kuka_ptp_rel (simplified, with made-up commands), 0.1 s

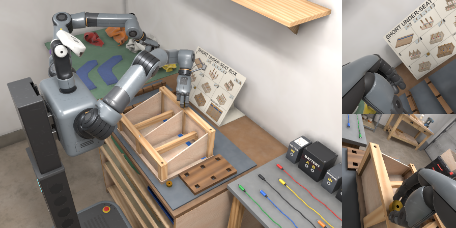R joints 127 19 -133 67 151 -101 172, 566 -98 215, -1 0 -100, -68 -73 0, 19, tips 17 26 123, 25 62 124, 6 62 124, -14 43 57. L joints 121 89 -116 97 -83 52 -149, 600 276 275, 0 0 -100, -100 -2 0, 54, tips 17 13 122, 24 -58 126, 6 -57 124, -12 -33 68. Torso joints 648. Base. Camera -204 -1165 1196, 42 66 -62, 84 -54 1

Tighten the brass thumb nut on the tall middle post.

R: PTP_REL {A1 0.03, A2 0.10, A3 -0.03, A4 0.12, A5 -0.02, A6 0.07, A7 -0.03}
R: GRIP(3.6)
R: SET_thumb({thumb_x -0.8, thumb_y -5.7, thumb_z 2.1})
R: SET_index({index_x 0.0, index_y 1.8, index_z 0.7})
R: SET_middle({middle_x 0.0, middle_y 2.2, middle_z 1.1})
L: PTP_REL {A1 0.05, A2 -0.07, A3 0.01, A4 0.03, A5 -0.05, A6 0.05, A7 0.12}
